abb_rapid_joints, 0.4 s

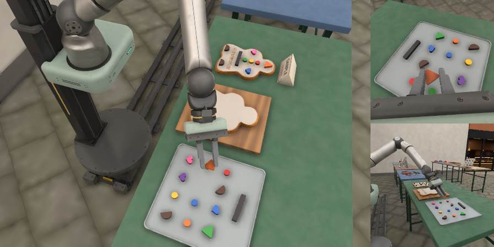R joints -23 54 -56 109 -118 -6 -5, 580 -298 77, 33 -64 -69, -89 -46 0, 26. Torso joints 446. Camera 624 -662 783, -17 55 -82, 95 31 1
MoveAbsJ [-23.2,53.5,-56.5,109.1,-117.7,-5.8,-4.8], vmax, fine, tool0;
g_MoveTo 25.9;
Set_torso [446.4];

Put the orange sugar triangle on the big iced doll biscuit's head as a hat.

MoveAbsJ [-24.7,42.3,-45.7,113.4,-121.4,3.0,-13.8], vmax, fine, tool0;
g_MoveTo 22.0;
